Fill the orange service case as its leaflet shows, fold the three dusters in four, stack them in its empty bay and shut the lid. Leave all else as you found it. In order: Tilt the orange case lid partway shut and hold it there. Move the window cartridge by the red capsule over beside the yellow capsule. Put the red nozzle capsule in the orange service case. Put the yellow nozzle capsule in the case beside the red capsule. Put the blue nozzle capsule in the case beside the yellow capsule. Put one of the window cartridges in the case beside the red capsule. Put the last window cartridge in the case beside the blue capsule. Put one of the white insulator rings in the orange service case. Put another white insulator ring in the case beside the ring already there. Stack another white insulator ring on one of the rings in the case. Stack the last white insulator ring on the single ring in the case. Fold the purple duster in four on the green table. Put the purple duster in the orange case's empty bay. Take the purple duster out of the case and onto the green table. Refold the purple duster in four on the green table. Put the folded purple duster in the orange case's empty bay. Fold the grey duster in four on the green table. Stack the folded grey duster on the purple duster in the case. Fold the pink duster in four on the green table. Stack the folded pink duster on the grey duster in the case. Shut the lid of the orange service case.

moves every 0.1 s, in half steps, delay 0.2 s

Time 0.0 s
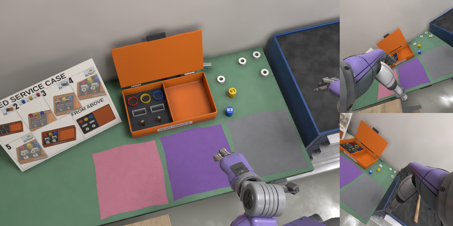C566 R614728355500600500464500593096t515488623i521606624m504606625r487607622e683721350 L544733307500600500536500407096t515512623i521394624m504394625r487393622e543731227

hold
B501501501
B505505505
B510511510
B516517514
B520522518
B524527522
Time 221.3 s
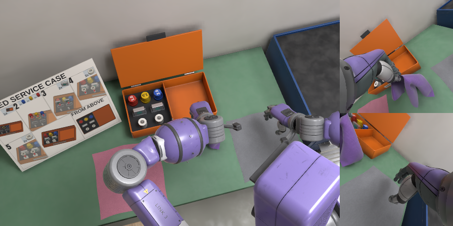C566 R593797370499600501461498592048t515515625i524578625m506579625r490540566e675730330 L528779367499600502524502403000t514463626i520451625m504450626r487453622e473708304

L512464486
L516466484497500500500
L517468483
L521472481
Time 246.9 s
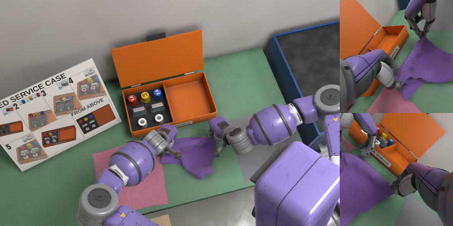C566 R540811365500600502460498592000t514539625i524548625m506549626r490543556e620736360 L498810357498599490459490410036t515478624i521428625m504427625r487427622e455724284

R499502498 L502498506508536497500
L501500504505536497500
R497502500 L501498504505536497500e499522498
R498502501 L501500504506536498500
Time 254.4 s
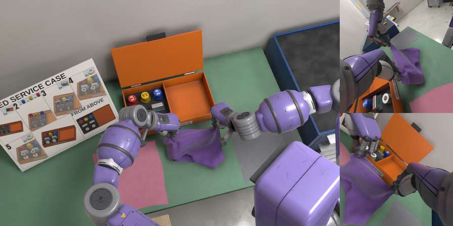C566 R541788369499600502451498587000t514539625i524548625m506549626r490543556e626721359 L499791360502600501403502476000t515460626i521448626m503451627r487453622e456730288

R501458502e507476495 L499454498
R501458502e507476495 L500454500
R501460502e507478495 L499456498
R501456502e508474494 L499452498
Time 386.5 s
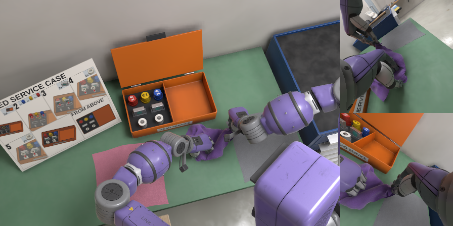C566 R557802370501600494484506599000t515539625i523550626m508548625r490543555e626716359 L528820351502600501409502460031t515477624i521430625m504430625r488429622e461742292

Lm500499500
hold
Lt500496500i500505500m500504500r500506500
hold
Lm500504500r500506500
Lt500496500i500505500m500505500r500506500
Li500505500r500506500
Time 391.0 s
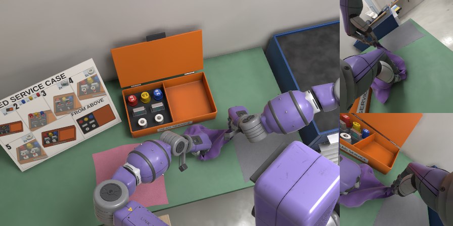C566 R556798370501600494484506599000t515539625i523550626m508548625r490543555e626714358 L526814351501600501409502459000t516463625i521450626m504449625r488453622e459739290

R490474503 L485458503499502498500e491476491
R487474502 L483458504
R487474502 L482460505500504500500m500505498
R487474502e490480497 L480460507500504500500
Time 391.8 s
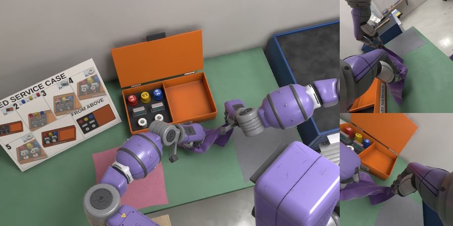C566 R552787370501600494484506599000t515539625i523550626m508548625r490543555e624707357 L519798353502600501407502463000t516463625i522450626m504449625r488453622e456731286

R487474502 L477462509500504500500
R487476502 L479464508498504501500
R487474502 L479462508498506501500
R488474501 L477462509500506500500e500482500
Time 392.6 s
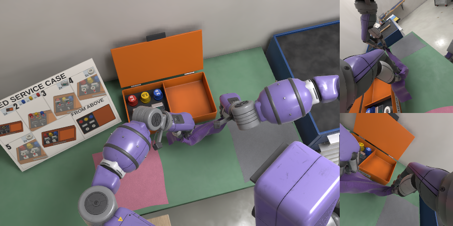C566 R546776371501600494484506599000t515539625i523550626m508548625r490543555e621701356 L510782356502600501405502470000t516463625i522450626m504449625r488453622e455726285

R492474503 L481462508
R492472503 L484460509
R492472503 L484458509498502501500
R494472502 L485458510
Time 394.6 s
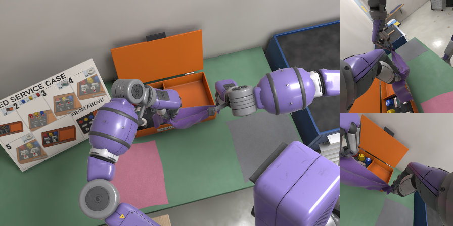C566 R541758373501600494484506599000t515539625i523550626m508548625r490543555e620693353 L500756362502600500404502473000t516463625i522450626m504449625r488453622e458716289

hold
hold
hold
R498482501500504500500 L497490500
R494464502500508500500 L497478500
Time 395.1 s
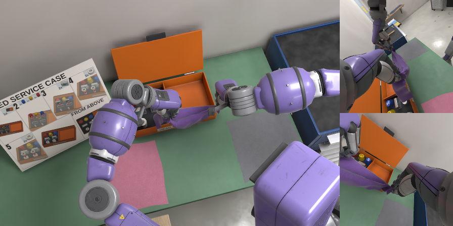C566 R541758373501600494484506599000t515539625i523550626m508548625r490543555e620693353 L500755362502600501404502473000t516463625i522450626m504449625r488453622e458716288

R490454503500510500500 L497472500
R490456503500510500500 L499474498
R490454503500510500500 L497474500
R491454501500510500500 L497474500
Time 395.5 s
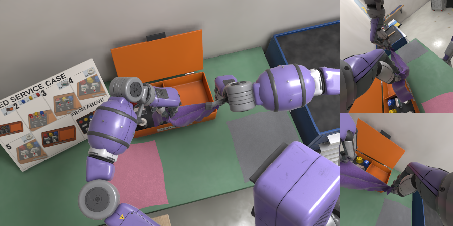C566 R540750373501600494490506599000t516539625i523550626m508548625r490543555e617690351 L499751362502600501404502473000t516463625i522450626m504449625r488453622e458714288

R491454501500510500500e482474486 L497474500
R490456503500510500500 L499474498
R490456503500510500500 L497474500
R491460501500508500500 L497478500
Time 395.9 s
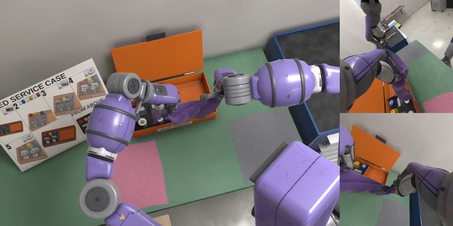C566 R538740374500600494498506600000t516539625i523550626m508548625r490543555e614685349 L499745362502600501404502473000t516463625i522450626m504449625r488453622e459712288

R494474502 L497484500
R498490501500502500500
hold
hold
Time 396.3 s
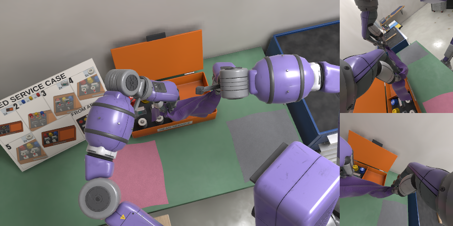C566 R537734374500600494501506600000t516539625i523550626m508548625r490543555e612683347 L498742362502600501404502473000t516463625i522450626m504449625r488453622e459711289

hold
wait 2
Lt501481493i498511496m501504498r500499500
Lt500492496i499501499m500496499r499492501
Lt500509499i500485501m500488500r499476502
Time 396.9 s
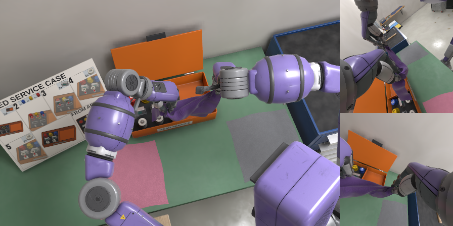C566 R537734374500600494501506600000t516539625i523550626m508548625r490543555e612683347 L498742362502600501404502473000t515463625i521449626m504449625r488453622e459711289

Lt500518500i500478501m500477501r499477500
Lt500520500i500478499m500481500r501485499
Lt500512500m500488500r501492498
Lr501495499
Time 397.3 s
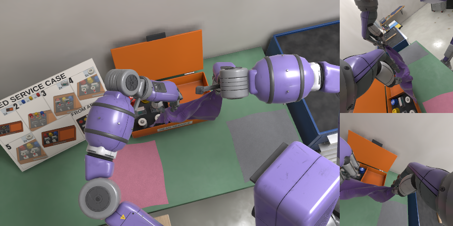C566 R537734374500600494501506600000t516539625i523550626m507548625r490543555e612683347 L498742362502600501404502473032t515477625i521431626m504429626r487430622e459711289

hold
hold
hold
hold
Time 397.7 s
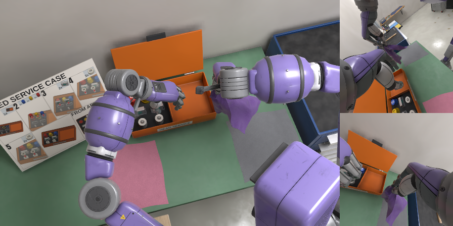C566 R537734374500600494501506600000t516539625i523550626m507548625r490543555e612683347 L498742362502600501404502473041t515481624i521425625m504425625r488425621e459711289

hold
hold
hold
hold
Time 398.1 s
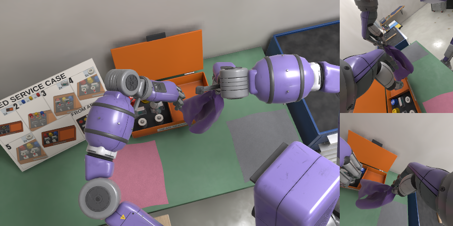C566 R537734374500600494501506600000t516539625i523550626m507548625r490543555e612683347 L498742362502600501404502473041t515481624i521425625m504425625r488425621e459711289

hold
hold
hold
hold
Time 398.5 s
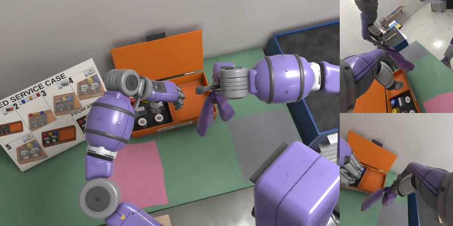C566 R537734374500600494501506600000t516539625i523550626m507548625r490543555e612683347 L498742362502600501404502473041t515481624i521425625m504425625r488425621e459711289

hold
hold
hold
L475506486e489498481
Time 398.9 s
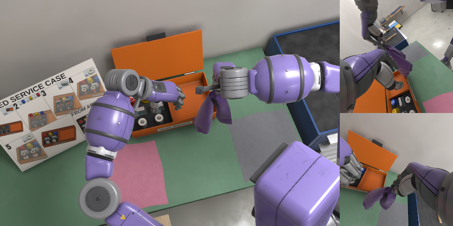C566 R537734374500600494501506600000t516539625i523550626m507548625r490543555e612683347 L498742362502600501404502473041t515481624i521425625m504425625r488425621e459711289

L449512470
L438514461
L438516458
L449526455
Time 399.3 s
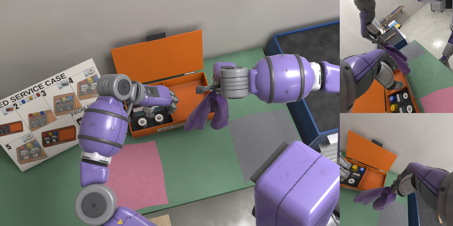C566 R537734374500600494501506600000t516539625i523550626m507548625r490543555e612683347 L490744357502600501404502473041t515481624i521425625m504425625r488425621e455712283

L463540455
L478552455e477520450
L490558455
L499560457
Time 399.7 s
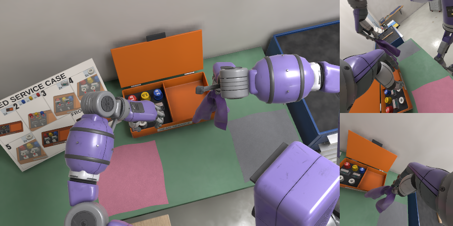C566 R537734374500600494501506600000t516539625i523550626m507548625r490543555e612683347 L481751348502600501404502473041t515481624i521425625m504425625r488425621e450716273

R500498500 L504562458
L506560459
L506562459
L506562459
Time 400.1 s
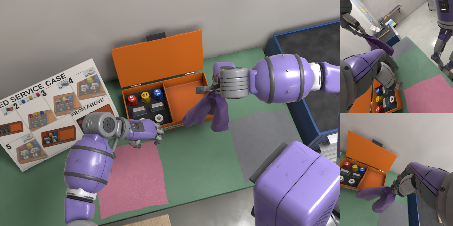C566 R537734374500600494501506600000t516539625i523550626m507548625r490543555e612684347 L482764339502600501404502473041t515481624i521425625m504425625r488425621e446722263

L504558460e495514465
L502536474
hold
hold
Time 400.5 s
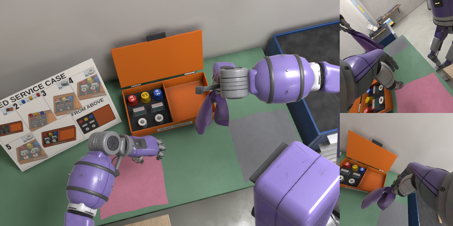C566 R537734374500600494501506600000t516539625i523550626m507548625r490543555e612683347 L482775331502600501404502473041t515481624i521425625m504425625r488425621e445725256

L501500502
hold
hold
hold
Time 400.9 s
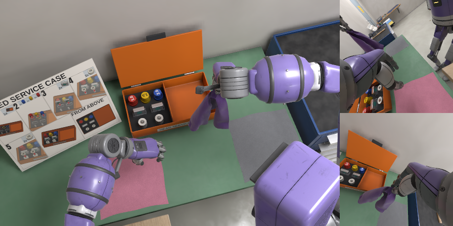C566 R537734374500600494501506600000t516539625i523550626m507548625r490543555e612683347 L483776331502600501404502473041t515481624i521425625m504425625r488425621e445725256

hold
hold
hold
hold
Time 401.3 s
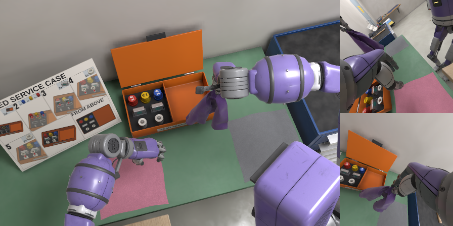C566 R537734374500600494501506600000t516539625i523550626m507548625r490543555e612683347 L483776331502600501404502473041t515481624i521425625m504425625r488425621e445725256

hold
hold
hold
hold
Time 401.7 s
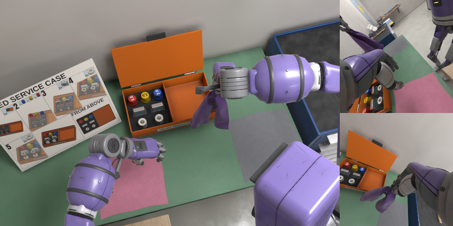C566 R537734374500600494501506600000t516539625i523550626m507548625r490543555e612683347 L483776331502600501404502473041t515481624i521425625m504425625r488425621e445725256

hold
hold
hold
hold
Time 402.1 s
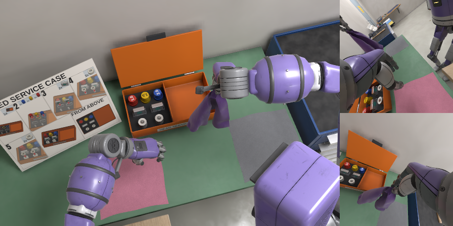C566 R537734374500600494501506600000t516539625i523550626m507548625r490543555e612683347 L483776331502600501404502473041t515481624i521425625m504425625r488425621e445725256

hold
hold
hold
hold
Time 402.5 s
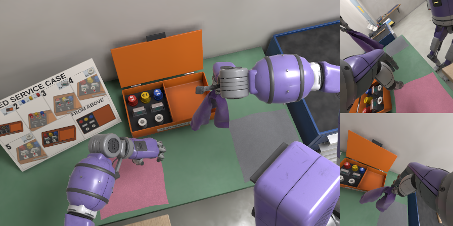C566 R537734374500600494501506600000t516539625i523550626m507548625r490543555e612683347 L483776331502600501404502473041t515481624i521425625m504425625r488425621e445725256

hold
hold
hold
hold
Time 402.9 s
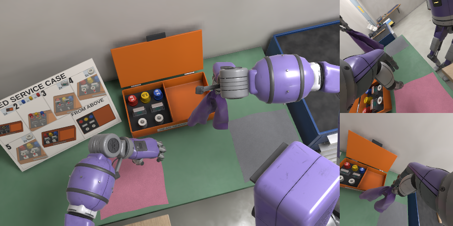C566 R537734374500600494501506600000t516539625i523550626m507548625r490543555e612683347 L483776331502600501404502473041t515481624i521425625m504425625r488425621e445725256

hold
hold
hold
hold
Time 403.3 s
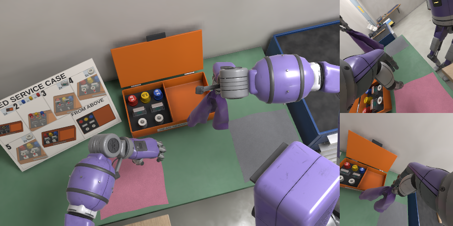C566 R537734374500600494501506600000t516539625i523550626m507548625r490543555e612683347 L483776331502600501404502473041t515481624i521425625m504425625r488425621e445725256

hold
hold
hold
hold
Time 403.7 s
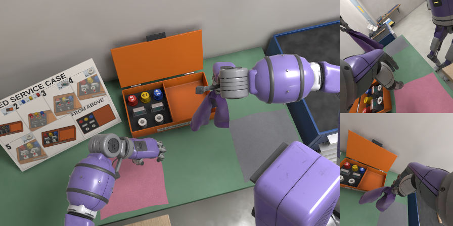C566 R537734374500600494501506600000t516539625i523550626m508548625r490543555e612683347 L483776331502600501404502473041t515481624i521425625m504425625r488425621e445725256

hold
hold
hold
hold
